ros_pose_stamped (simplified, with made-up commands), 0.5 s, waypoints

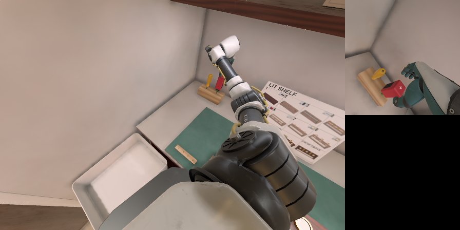R 417 -734 253, -8 -6 -99, 49 -87 1, 67, tips 14 6 124, 21 88 125, 4 88 125, -13 89 122, -27 90 109. Base. Head -38 52. Camera 53 -53 711, 48 -38 -79, -61 -79 0
pose: {position: {x: 0.4169, y: -0.7341, z: 0.2528}, orientation: {x: 0.966, y: 0.253, z: -0.049, w: 0.020}}
gripper: {position: 0.0673}
thumb: {thumb_x: 0.0144, thumb_y: 0.0058, thumb_z: 0.1239}
index: {index_x: 0.0209, index_y: 0.0882, index_z: 0.1249}
middle: {middle_x: 0.0040, middle_y: 0.0880, middle_z: 0.1252}
ring: {ring_x: -0.0126, ring_y: 0.0892, ring_z: 0.1220}
little: {little_x: -0.0272, little_y: 0.0898, little_z: 0.1089}
base: {forward: 0.0000, left: 0.0000, turn_left: 0.000}
head: {pan: -0.662, tilt: 0.907}

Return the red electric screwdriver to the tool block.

pose: {position: {x: 0.4169, y: -0.7341, z: 0.2768}, orientation: {x: 0.966, y: 0.254, z: -0.049, w: 0.019}}
gripper: {position: 0.0672}
thumb: {thumb_x: 0.0148, thumb_y: 0.0052, thumb_z: 0.1239}
middle: {middle_x: 0.0041, middle_y: 0.0878, middle_z: 0.1252}
ring: {ring_x: -0.0126, ring_y: 0.0898, ring_z: 0.1218}
little: {little_x: -0.0271, little_y: 0.0900, little_z: 0.1093}
base: {forward: 0.0005, left: -0.0002, turn_left: 0.001}
head: {pan: -0.660, tilt: 0.907}
